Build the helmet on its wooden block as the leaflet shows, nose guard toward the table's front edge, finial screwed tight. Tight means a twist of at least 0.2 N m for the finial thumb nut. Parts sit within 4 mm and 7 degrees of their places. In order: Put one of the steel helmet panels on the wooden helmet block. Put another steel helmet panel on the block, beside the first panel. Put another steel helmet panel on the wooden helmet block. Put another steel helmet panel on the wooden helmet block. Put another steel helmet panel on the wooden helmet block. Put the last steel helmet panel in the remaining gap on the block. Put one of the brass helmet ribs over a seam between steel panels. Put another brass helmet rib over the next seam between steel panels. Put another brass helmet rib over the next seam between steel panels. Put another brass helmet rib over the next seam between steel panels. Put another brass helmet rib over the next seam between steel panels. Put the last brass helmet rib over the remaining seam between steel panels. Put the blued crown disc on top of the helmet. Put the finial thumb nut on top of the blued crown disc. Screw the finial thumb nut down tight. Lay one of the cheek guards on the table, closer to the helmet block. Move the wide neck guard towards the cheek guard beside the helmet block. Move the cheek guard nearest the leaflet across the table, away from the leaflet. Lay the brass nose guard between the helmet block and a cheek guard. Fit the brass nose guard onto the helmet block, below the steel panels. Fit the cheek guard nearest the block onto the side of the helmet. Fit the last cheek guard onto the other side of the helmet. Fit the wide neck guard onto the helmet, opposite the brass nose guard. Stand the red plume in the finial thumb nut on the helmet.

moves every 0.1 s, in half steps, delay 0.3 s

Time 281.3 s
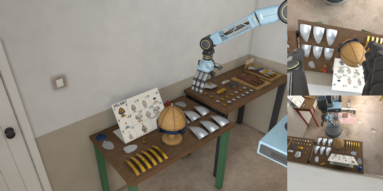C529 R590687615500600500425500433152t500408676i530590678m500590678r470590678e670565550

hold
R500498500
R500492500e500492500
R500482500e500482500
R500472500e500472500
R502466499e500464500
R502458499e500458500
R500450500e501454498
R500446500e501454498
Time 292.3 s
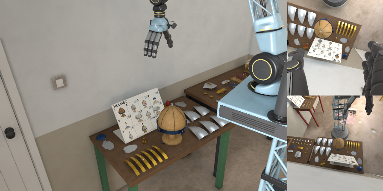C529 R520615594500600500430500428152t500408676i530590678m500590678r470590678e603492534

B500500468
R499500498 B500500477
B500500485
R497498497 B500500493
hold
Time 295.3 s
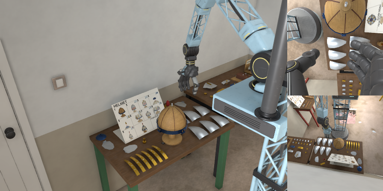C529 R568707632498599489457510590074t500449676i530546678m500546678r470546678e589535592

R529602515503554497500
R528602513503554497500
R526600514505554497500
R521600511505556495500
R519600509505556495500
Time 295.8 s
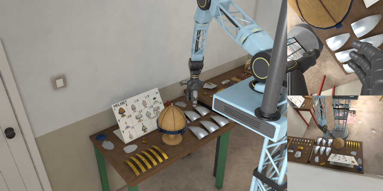C529 R577734636497600491506509599076t500449676i530548678m500548678r470548678e586556605

R515600511505556495500
R513598509507554496500
R508592508507552496500
R505584505505548497500
R501566504505538497500
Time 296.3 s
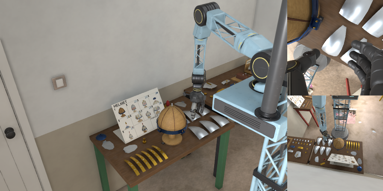C529 R582760640498600495554505584076t500449676i530548678m500548678r470548678e584579613

R499546502504526499500
R498522501504512499500
R501508502502504499500
hold
hold
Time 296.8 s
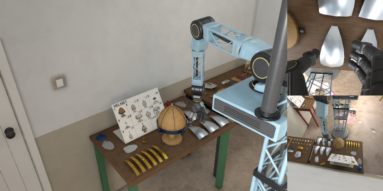C529 R584779641500600499581501559076t500449676i530548678m500548678r470548678e581597615

hold
hold
R497514495502500499500
R493526489504500501500
R495532487
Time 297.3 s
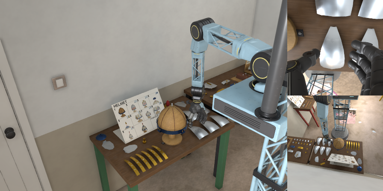C529 R584780641500600500582500557076t500449676i530548678m500548678r470548678e581598615

R498526494
R499524498
R499520498
R500512500
hold
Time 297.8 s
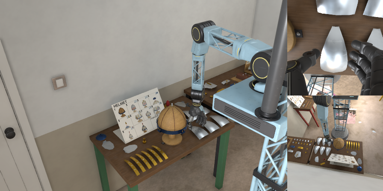C529 R583786639500600502582499557076t500449676i530548678m500548678r470548678e583603616

hold
Rt500502500i500498500m500498500r500498500
Rt500505500i500495500m500495500r500495500
Rt500508500i500491500m500491500r500491500
Rt500511500i500489500m500489500r500489500
Rt500512500i500488500m500488500r500488500
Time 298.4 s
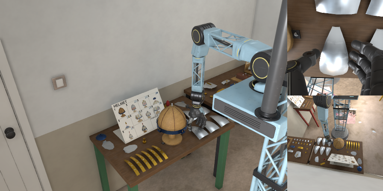C529 R583789639500600502582499557076t500449676i530548678m500548678r470548678e583606616

Rt500512500i500488500m500488500r500501500
Rt500512500i500488500m500488500
Rt500513500i500495500m500499500
Rt500507499i500495500m500500499
Rt500507499i500497500
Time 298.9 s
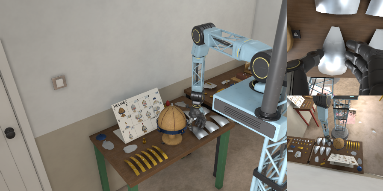C529 R583789639500600502582499557050t500460676i530534678m500534678r470540679e583606616

Rt500503499i500499500m500497499
Rt500513496i500496498m500491498r500494499
Rt500523492i500491497m500485497r500488498
Rt500530488i500487496m500481495r500483497
Ri500490497
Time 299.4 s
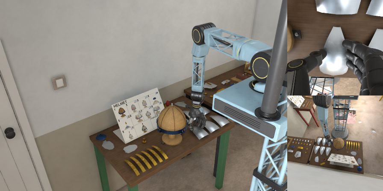C529 R583788639499600501582500557047t500466677i530526678m500537679r470544678e583606617

hold
Ri500499499
hold
hold
R502486501
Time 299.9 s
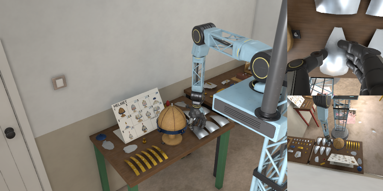C529 R583789639500600502582499557045t500469675i530513673m500538679r470544678e583606617

R505472503
R511452503501498498500
R518438497505498495500
R519426477516498490500
R515420455527496485500
R503422441532496488500
R493430442533496493500e533448502
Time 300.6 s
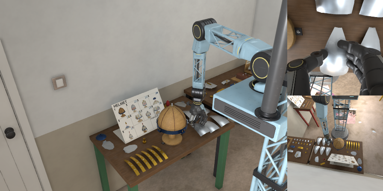C529 R585780640501600504582497558045t500469675i530514673m500538679r470544678e584597616

R485436444533498500500
R474436439533498508500
R464432435533498516500
R461432430535496524500
R458434428535494530500
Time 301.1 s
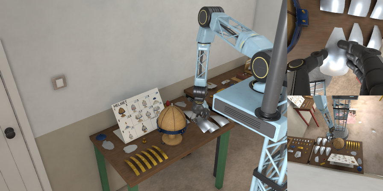C529 R585761627508595531579475556045t500470675i530514673m500538679r470544678e592581616

R450436426534492536500
R442438430534490543500
R435446441535488547500
R428456453535488547500
R423472468534488545500
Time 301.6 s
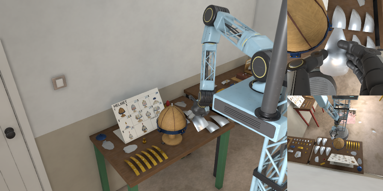C529 R574743611487581557582476552045t500470675i530514673m500538679r470544678e599583619

R424488479532490543500
R439498487528492536500
R457504493522492527500
R474506496515494517500
hold
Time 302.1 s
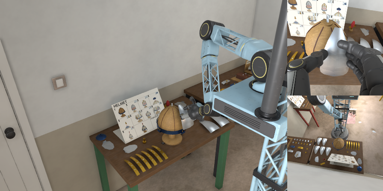C529 R555732601455551574583493556045t500470675i530514673m500538679r470544678e595607621

R498502499
R498502499
hold
hold
R502500501502500499500
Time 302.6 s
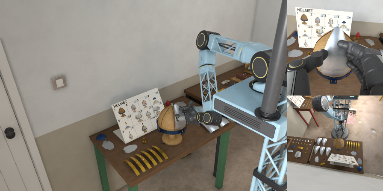C529 R549733600447536577581497558045t500470675i530514673m500538679r470544678e591618619

R503506503504502499500
R503514503504502499500
R501516502
R501514502
R499514502
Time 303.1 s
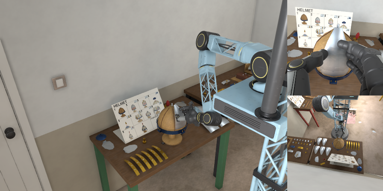C529 R549733600447535577582496558045t500470675i530514673m500538679r470544678e590619619

R501514502
R501516502
R500516500
R500512500
Re493502498
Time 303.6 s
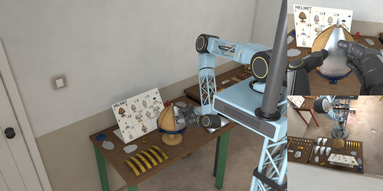C529 R549737600447535578582496557045t500470675i530514673m500538679r470544678e590623619

hold
hold
R500502500t500526491i500500501r500483497
Rt500517494i500507502m500486496r500486498
Rt500498499i500520504m500497498r500494499
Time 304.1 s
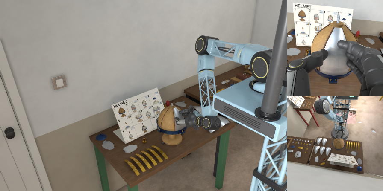C529 R549740600447535578582496557045t500470675i530514673m500538679r470544678e589625618

Rt500486501i500526504m500504499r500498500
Rt500483501i500523502m500506499r500499500
Rt500483501i500514501m500506500
Rt500492500
Rt500498500m500501500
R501500498
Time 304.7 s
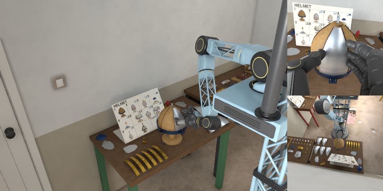C529 R549740600448535578582495557056t500461675i530537678m500541678r470543678e589625618

R507494488
R519486477
R536480470495500495500
R552482478489502490500t500498500i500502500m500502500r500502500
R569508505479502483500t500495500i500505500m500505500r500505500
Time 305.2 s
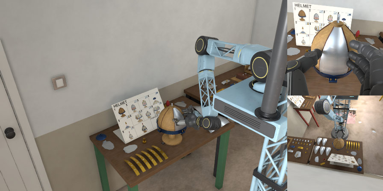C529 R549740600447535578582495557067t500454676i530543678m500544678r470544678e589625618

R581538533469502475500i500505500e551420522
R587554548464502472500t500497500
R587556549463502470500
R591554548463502468500
R591552548461502469500
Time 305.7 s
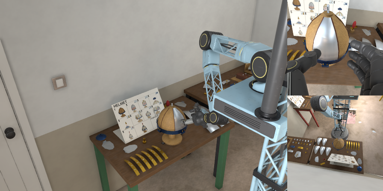C529 R564741598453551572582494557073t500451676i530547678m500547678r470547678e597616621

R591552548461504471500e533418500
R594552550462504473500e524428498
R592550550460502473500e524440496
R592550550460502473500
R594548550458502474500
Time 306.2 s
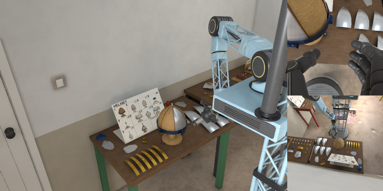C529 R587756609471580553582492557075t500450676i530548678m500548678r470548678e609596624

R594548552458502476500
R588544551461504479500
R583542547464504482500
R563530535470502487500
R542520524479500491500
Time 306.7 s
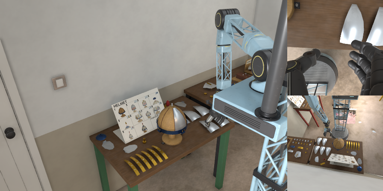C529 R611769621490597523581495558075t500450676i530548678m500548678r470548678e618588624

R520510513
R507506504497500497500
hold
hold
R501500502500500500500
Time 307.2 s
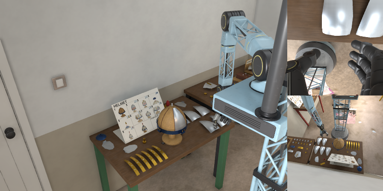C529 R626776628499600501582500557075t500450676i530548678m500548678r470548678e626591625

hold
R498500501 B501500499
R498500499 B509500499
B523500500
B539500501
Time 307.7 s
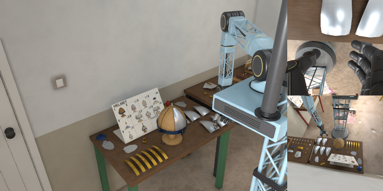C529 R626777629500600501582500557075t500450676i530548678m500548678r470548678e625592625

B551500501
B556500500
B554500500
B546500501
B533500501
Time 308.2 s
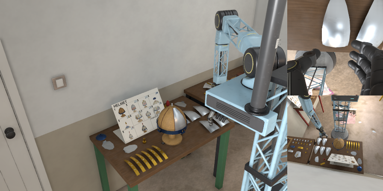C529 R618777640500600501582500557075t500450676i530548678m500548678r470548678e617592636

B517500500
hold
hold
hold
hold
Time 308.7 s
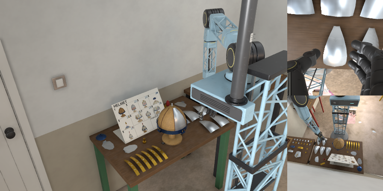C529 R606777657500600500582500557075t500450676i530548678m500548678r470548678e605592653

hold
hold
hold
hold
R501512502
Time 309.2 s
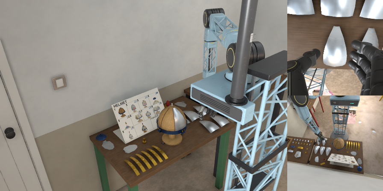C529 R606777656500600501582500557075t500450676i530548678m500548678r470548678e605592653

R501524502
R501522502
hold
hold
R499500498
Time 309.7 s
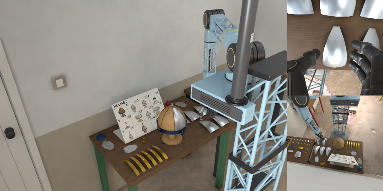C529 R606779656500600500582500557075t500450676i530548678m500548678r470548678e605594653

hold
hold
R502514499
R505528497
R505532497502500499500
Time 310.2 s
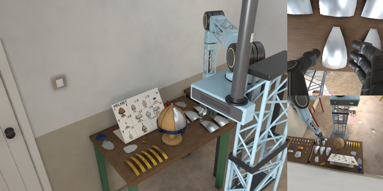C529 R606780657500600501582500557075t500450676i530548678m500548678r470548678e605595653

R504526499
R499524498
R500520500
R500512500
hold
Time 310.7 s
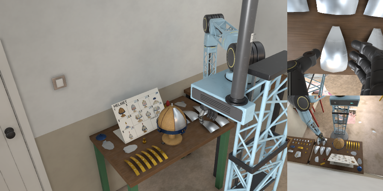C529 R607786656500600501582499557075t500450676i530548678m500548678r470548678e605601654

hold
Rt500504500i500496500m500497500r500496500
R500500500t500507500i500493500m500493500r500493500
Rt500510500i500490500m500490500r500490500
Rt500512500i500489500m500488500r500489500
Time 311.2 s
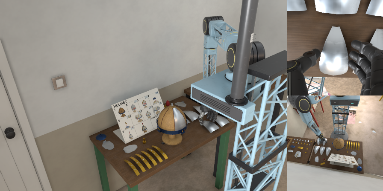C529 R607789656500600501582499557075t500450676i530548678m500548678r470548678e605604654

Rt500512500i500488500m500488500r500493500
Rt500512500i500488500m500488500r500502500
Rt500512500i500489500m500489500
Rt500511500i500495500m500500499
Rt500507500i500496500m500500499
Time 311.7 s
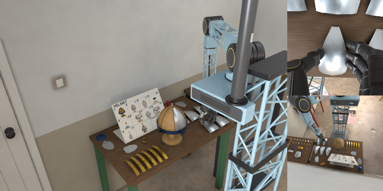C529 R607789656500600501582499557050t500461676i530534678m500534678r470541679e605604654

Rt500507498i500498499m500493498r500496499
Rt500516494i500493497m500486497r500489498
Rt500525490i500488496m500480495r500483497
Rt500528489i500488496m500479495r500482497
hold
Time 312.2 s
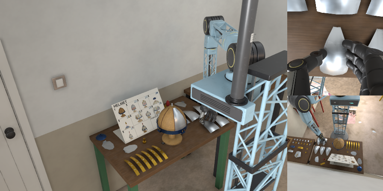C529 R607788656500600501582499557046t500467677i530525678m500536679r470543678e606604654

Ri500497499
hold
hold
R500486500
R499470498500498500500
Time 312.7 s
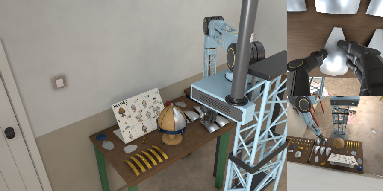C529 R607789656500600502582499557045t500468676i530513674m500537679r470544678e605604654

R494450493503494503500
R486436487508488506500
R471430475514476515500
R454432460519466524500
R446434452521460534500e605460491
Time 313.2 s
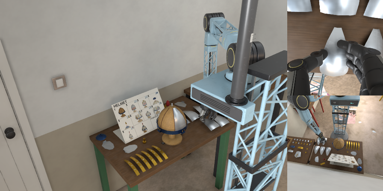C529 R606782655499600503581499559045t500469675i530513674m500537679r470544678e606599653

R447434454520460538500e631474486
R450438457518464539500e652490479
R453442463516468539500e662502472
R456446466513470540500e664516463
R456446466513472540500e664526455
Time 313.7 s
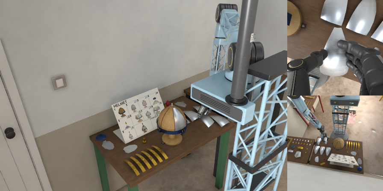C529 R594765646473595516558503581045t500469675i530513674m500537679r470544678e623586651

R456450466512472538500
R459454469512474536500
R464458472509476535500
R466460474511478532500e617554442
R466462474510478530500e562538467
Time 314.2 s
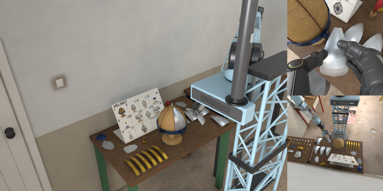C529 R581751636441579515534507594045t500469675i530513674m500537679r470544678e659588643

R462466473510476530500e501516502
R459466471509476533500e459506525
R454462467509472535500e450512530
R452462465512470536500
R459470469510474530500
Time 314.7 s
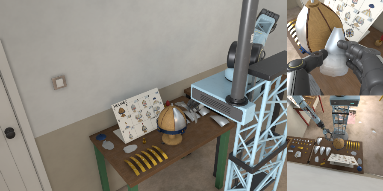C529 R571741629420559507512504599045t500469675i530513674m500537679r470544678e678596634

R469480477506482521500
R482490488501490512500
hold
hold
hold
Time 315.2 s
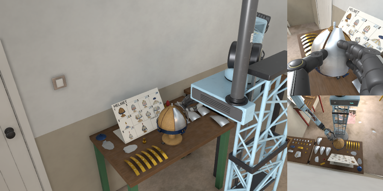C529 R561733622408538493491497600045t500469675i530513674m500537679r470544678e669600640

hold
R492506494501500504500
R487512489502502506500
R489516490
R495514495e511524495
R498514499
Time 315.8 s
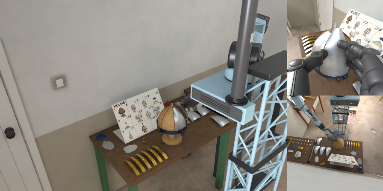C529 R560733621407536492491497600045t500469675i530513674m500537679r470544678e668602640

R498516499
R498518501
R498520501
R500514500
hold
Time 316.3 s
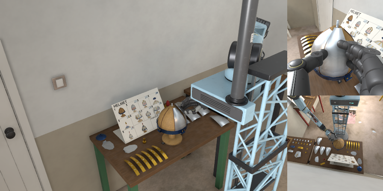C529 R559737620406534493492497600044t500469675i530513674m500537680r470544678e670609640

hold
R498502499
Rt500516494i500507502m500485496r500486498
Rt500499499i500521504m500497498r500494499
Rt500486501i500526505m500505499r500499500
Rt500484501i500524503m500507499r500501500
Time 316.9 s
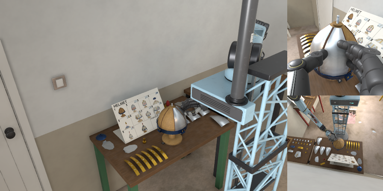C529 R559740620406534494492497600044t500469675i530513674m500537680r470543678e669611640

Rt500484501m500508499r500501500
Rt500490500m500504499
R500500500499500498500t500497500r500501500
R502500499
R513494501t500501500
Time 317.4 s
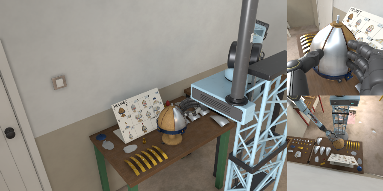C529 R559740620406534493492496600063t500456676i530541679m500543678r470543678e669611640

R528486503t500501500
R550478510499502496500r500499500
R562478517497506490500t500499500i500503499m500502500r500501500e528444482
R564502533494516477500t500496500i500505499m500505500r500504500e528446480
R564530545491524465500i500505500
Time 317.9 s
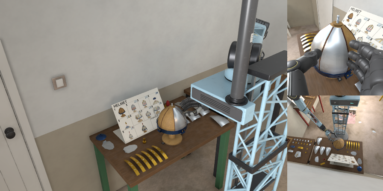C529 R561739620407535493492497600067t500453676i530543678m500544678r470545678e670609640

R562546554489530457500
R560550555486530456500
R561548552486530456500
R559546551487528458500
R556544549489526459500
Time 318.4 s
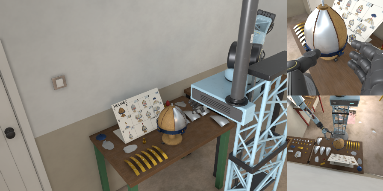C529 R578742630416555505508503600075t500450676i530548678m500548678r470548678e675596636

R559544551489526459500
R561546552489528459500
R565550557487530458500
R567552559487532458500
R570552562486534456500
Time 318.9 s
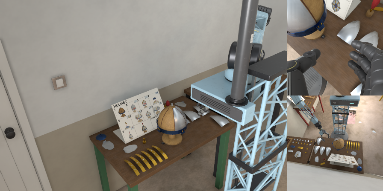C529 R594755643443581514534507594076t500450676i530548678m500549678r470548678e667588639

R571552564485534458500
R572552568484536461500
R574550568483536467500
R569548565483536474500
R560542555483532482500
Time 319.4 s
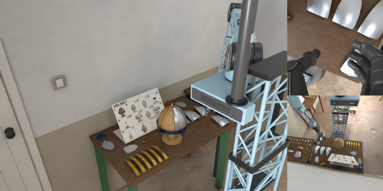C529 R613768658478597514560503580076t500450676i530548678m500549678r470548678e638586649

R544532540487524489500
R527520526492514494500
R511510512497506497500
R503502505
hold
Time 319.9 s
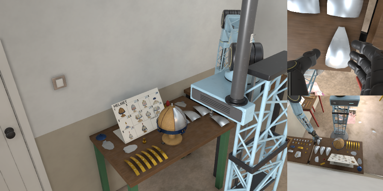C529 R629779672498600501581500559076t500450676i530548678m500549678r470548678e632596652

hold
hold
R502514499502500499500
R503526497
R505532497
